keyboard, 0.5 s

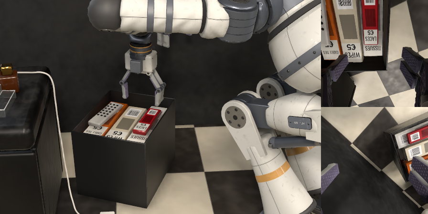R 46 655 1671, 0 100 0, -66 0 -75, 120. L -63 735 1418, 0 100 0, 94 0 -34, 95. Camera 1075, -1 48 88, 100 1 0

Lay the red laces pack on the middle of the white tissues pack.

L> s1 z24
